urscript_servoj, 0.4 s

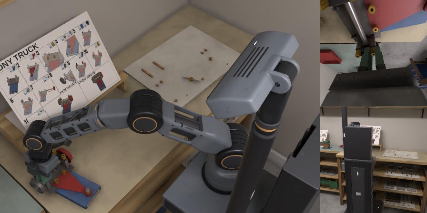R joints -39 50 65 11 60 115, 507 406 100, -3 19 -98, -99 -15 0, 11. Torso joints 505. Base. Camera -185 659 1186, 41 -51 -76, -78 -63 0
servoj([-0.6860, 0.8743, 1.1272, 0.1946, 1.0460, 2.0152])
rq_move(224)
set_torso([0.505])
set_base([0.000, 0.000, 0.0000])

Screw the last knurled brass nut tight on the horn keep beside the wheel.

servoj([-0.6901, 0.8593, 1.1550, 0.1846, 1.0111, 2.1205])
rq_move(255)
set_base([0.000, 0.000, -0.0004])
